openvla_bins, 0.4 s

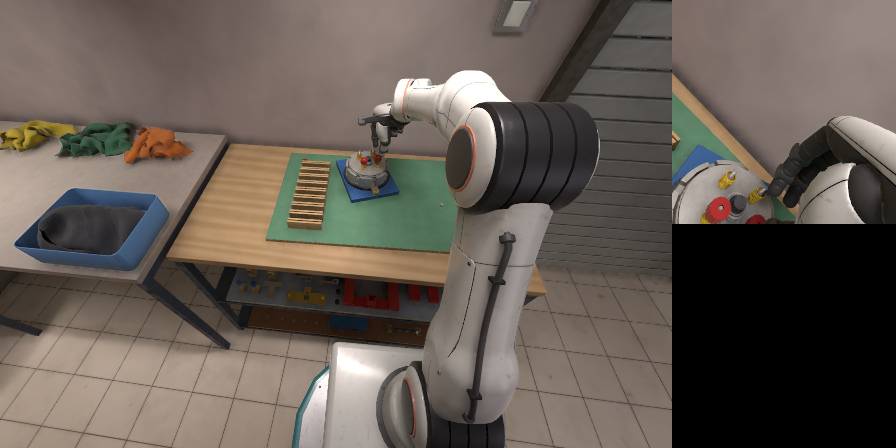R 150 -259 896, 4 52 85, -10 -85 52, 22, tips 21 45 176, 34 89 178, 9 88 177, -14 57 93, -30 55 84. Base. Head 5 52. Camera 1466, 0 -62 -79

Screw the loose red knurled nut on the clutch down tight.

127 130 127 123 98 86 43 128 128 128 128 128 128 128 128 128 128 128 128 128 128 128 128 128 128 128 128
